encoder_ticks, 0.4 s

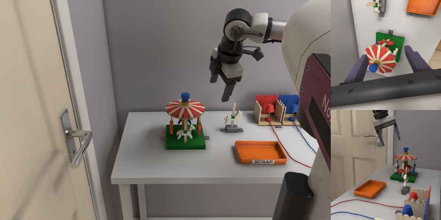R joints 22 110 -77 109 -85 86 148, 666 296 1030, 31 16 -94, -79 -50 -35, 77. Torso joints 582. Camera -132 267 1383, 85 22 -48, 24 -97 -2
2304,3299,1172,3289,1080,3024,3732,77,582

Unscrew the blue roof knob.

2207,3283,1163,3198,1048,2981,3742,77,581
